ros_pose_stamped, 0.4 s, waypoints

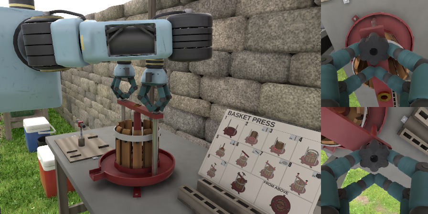R 409 -104 308, 0 0 -100, 53 -85 0, 25, tips 19 -21 130, 19 20 130, -19 5 125, -19 -5 125. L 423 144 307, 0 0 -100, 98 -19 0, 26, tips 19 20 130, 19 -22 131, -19 -5 125, -19 5 125. Base. Camera -33 -768 493, 56 80 -22, 82 -57 3
right_pose: {position: {x: 0.4092, y: -0.1036, z: 0.3076}, orientation: {x: 0.962, y: 0.274, z: 0.000, w: 0.001}}
right_gripper: {position: 0.0249}
right_thumb: {thumb_x: 0.0187, thumb_y: -0.0207, thumb_z: 0.1299}
right_index: {index_x: 0.0186, index_y: 0.0204, index_z: 0.1304}
right_middle: {middle_x: -0.0186, middle_y: 0.0049, middle_z: 0.1247}
right_ring: {ring_x: -0.0186, ring_y: -0.0051, ring_z: 0.1247}
left_pose: {position: {x: 0.4228, y: 0.1438, z: 0.3075}, orientation: {x: -0.771, y: -0.637, z: 0.001, w: 0.000}}
left_gripper: {position: 0.0256}
left_thumb: {thumb_x: 0.0188, thumb_y: 0.0199, thumb_z: 0.1301}
left_index: {index_x: 0.0186, index_y: -0.0220, index_z: 0.1308}
left_middle: {middle_x: -0.0186, middle_y: -0.0053, middle_z: 0.1254}
left_ring: {ring_x: -0.0186, ring_y: 0.0055, ring_z: 0.1253}
base: {forward: 0.0000, left: 0.0000, turn_left: 0.000}

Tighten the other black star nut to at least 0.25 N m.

right_pose: {position: {x: 0.4097, y: -0.0847, z: 0.3091}, orientation: {x: 0.964, y: -0.264, z: 0.001, w: 0.002}}
right_gripper: {position: 0.0101}
right_thumb: {thumb_x: 0.0187, thumb_y: 0.0071, thumb_z: 0.1160}
right_index: {index_x: 0.0186, index_y: -0.0186, index_z: 0.1064}
right_middle: {middle_x: -0.0186, middle_y: -0.0150, middle_z: 0.1107}
right_ring: {ring_x: -0.0186, ring_y: 0.0166, ring_z: 0.1098}
left_pose: {position: {x: 0.4092, y: 0.1556, z: 0.3079}, orientation: {x: -0.989, y: -0.149, z: 0.002, w: 0.001}}
left_gripper: {position: 0.0109}
left_thumb: {thumb_x: 0.0189, thumb_y: -0.0014, thumb_z: 0.1211}
left_index: {index_x: 0.0186, index_y: 0.0131, index_z: 0.1128}
left_middle: {middle_x: -0.0186, middle_y: 0.0110, middle_z: 0.1163}
left_ring: {ring_x: -0.0186, ring_y: -0.0096, ring_z: 0.1163}
